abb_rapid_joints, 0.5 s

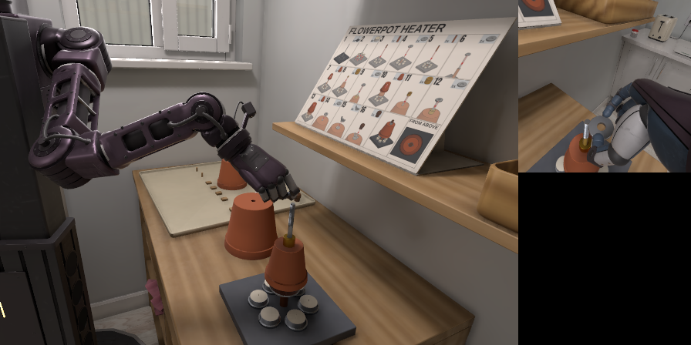R joints -56 2 110 101 42 -70 64, -242 -583 1066, 29 -42 -86, -82 -58 0, 16, tips 13 17 92, 15 54 93, 6 38 53, -9 36 47, -18 35 43. Torso joints 777. Base. Camera -762 -467 1319, 92 -13 -37, -12 -99 5
MoveAbsJ [-55.8,2.0,110.3,100.8,41.6,-69.8,64.0], vmax, fine, tool0;
g_MoveTo 15.9;
Set_thumb [13.5,17.5,91.9];
Set_index [15.2,54.3,92.6];
Set_middle [5.5,37.6,53.3];
Set_ring [-8.6,36.3,47.3];
Set_little [-18.4,35.0,42.8];
Set_torso [776.9];
Set_base [0.0,0.0,0.0];

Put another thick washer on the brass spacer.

MoveAbsJ [-55.0,2.5,111.5,99.1,39.8,-69.9,63.9], vmax, fine, tool0;
g_MoveTo 0.8;
Set_thumb [12.6,18.7,89.4];
Set_index [15.2,48.4,89.6];
Set_middle [5.5,37.6,52.3];
Set_ring [-8.7,36.5,47.1];
Set_little [-17.6,34.9,42.8];
